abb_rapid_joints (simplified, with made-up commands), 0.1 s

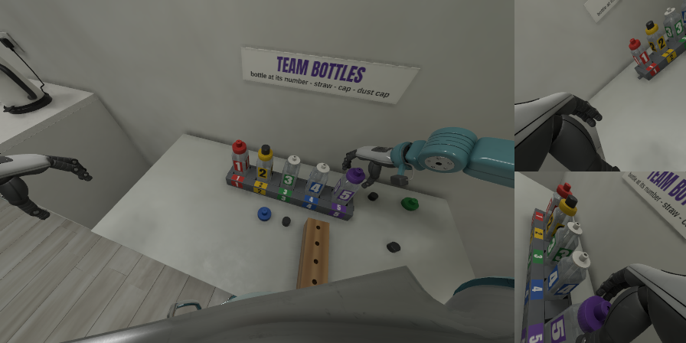R joints 83 94 -97 126 60 -41 31, 394 -377 190, -1 0 -100, 97 24 -1, 63, tips 16 8 125, 21 86 126, 4 86 126. L joints 113 96 -103 125 88 -57 5, 397 373 293, 0 0 -100, -90 43 0, 85, tips 15 3 124, 21 -97 125, 4 -97 125. Torso joints 353. Base. Camera 127 -13 622, 61 -11 -78, -18 -98 0
T_ROB_R: MoveAbsJ [82.8,93.6,-96.6,126.4,60.4,-40.9,30.7], v10, fine, tool0;
T_ROB_R: g_MoveTo 63.3;
T_ROB_R: Set_thumb [15.5,7.7,124.6];
T_ROB_R: Set_index [21.3,86.0,125.6];
T_ROB_R: Set_middle [4.4,85.9,125.6];
T_ROB_L: MoveAbsJ [113.2,95.7,-103.5,124.8,88.4,-57.5,4.6], v10, fine, tool0;
T_ROB_L: g_MoveTo 84.7;
T_ROB_L: Set_thumb [15.2,3.1,124.4];
T_ROB_L: Set_index [21.0,-96.7,125.5];
T_ROB_L: Set_middle [4.2,-96.5,125.2];
Set_torso [352.5];
Set_base [0.0,0.0,0.0];

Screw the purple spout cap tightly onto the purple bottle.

T_ROB_R: MoveAbsJ [81.7,93.1,-94.6,120.0,83.0,-37.3,-2.9], v300, fine, tool0;
T_ROB_R: g_MoveTo 63.2;
T_ROB_R: Set_thumb [15.5,8.0,124.6];
T_ROB_R: Set_index [21.2,85.6,125.6];
T_ROB_R: Set_middle [4.4,86.1,125.6];
T_ROB_L: g_MoveTo 84.5;
T_ROB_L: Set_thumb [15.5,2.8,124.8];
T_ROB_L: Set_index [21.0,-96.8,125.5];
T_ROB_L: Set_middle [4.2,-97.1,125.2];
Set_base [-0.1,0.1,0.0];
